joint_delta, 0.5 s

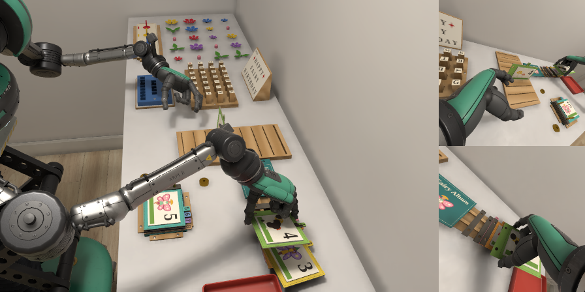R joints 70 36 -54 73 41 -69 24, 686 -252 80, 0 -14 -99, 100 5 0, 59, tips 17 -4 125, 15 97 126, 6 45 62, -10 43 56, -22 41 51. L joints 11 43 -4 108 85 -52 32, 509 181 86, -3 -88 -48, -99 -3 11, 73, tips 15 -4 124, 24 -93 125, 6 -93 125, -10 -41 66, -22 -40 59. Torso joints 224. Base. Camera 503 -804 719, 10 78 -62, 99 -11 2

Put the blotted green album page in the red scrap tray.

R362713638523840606319485t500544497i503456497m500499501r500500500l501499501 L634452440358507477444459t500481500i500524500m500524500r500500500l500500500 B500500500
